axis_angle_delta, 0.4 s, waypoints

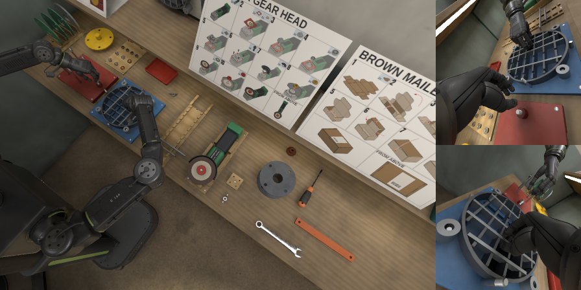R 562 49 46, 1 9 -100, 3 100 9, 4, tips 13 30 104, 21 47 106, 6 48 106, -8 35 47, -18 35 43. L 564 267 109, 3 -3 -100, -60 80 -4, 14, tips 13 -26 105, 20 -53 106, 5 -53 105, -8 -34 55, -18 -33 50. Base. Camera 350 -560 1013, 29 18 -94, 57 -82 2

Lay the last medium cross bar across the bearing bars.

right position: -0.1 -0.4 1.6; rotation: -0.18 -0.09 -0.98 1.3; gripper: 1.6; thumb: 0.0 -0.5 0.0; index: -0.1 0.8 -0.2; middle: -0.1 0.5 -0.1; ring: 0.0 -0.2 0.6; little: 0.0 -0.2 0.5
left position: 0.0 0.0 0.0; gripper: 1.4; thumb: 0.0 0.1 0.0; index: 0.0 -0.1 0.0; middle: 0.0 0.0 0.0; ring: 0.0 0.0 0.0; little: 0.1 0.1 0.1
base: 0.0 0.0 0.0
